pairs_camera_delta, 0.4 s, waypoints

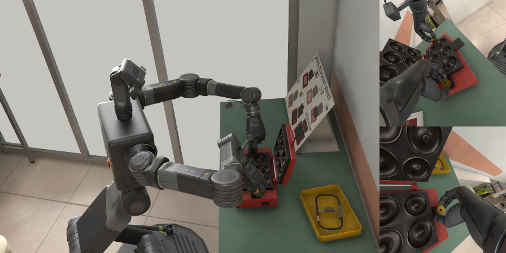R 256 248 1698, 13 77 63, 70 37 -60, 25, tips 16 26 125, 24 66 126, 6 66 125, -10 42 56, -22 42 51. L 273 84 1895, 13 77 63, -1 -63 77, 25, tips 15 -27 124, 24 -67 125, 5 -66 125, -10 -42 56, -22 -41 51. Base. Camera 1372, -12 -77 -62

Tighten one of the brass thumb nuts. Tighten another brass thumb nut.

R: position x=+0 y=+0 z=-1 rotation rx=-5.5 ry=-32.1 rz=-26.1 grip=+8 thumb thumb_x=-1 thumb_y=-4 thumb_z=+0 index index_x=+0 index_y=+5 index_z=+0 middle middle_x=+1 middle_y=+5 middle_z=+0 ring ring_x=+0 ring_y=-1 ring_z=+6 little little_x=+1 little_y=-2 little_z=+7 | L: position x=-2 y=+0 z=-1 rotation rx=-5.6 ry=-31.7 rz=-25.8 grip=+6 thumb thumb_x=+0 thumb_y=+3 thumb_z=+0 index index_x=+0 index_y=-3 index_z=+0 middle middle_x=+0 middle_y=-3 middle_z=+0 ring ring_x=+0 ring_y=+1 ring_z=+4 little little_x=+0 little_y=+1 little_z=+4 | base forward=+0 left=+0 turn_left=+0.0
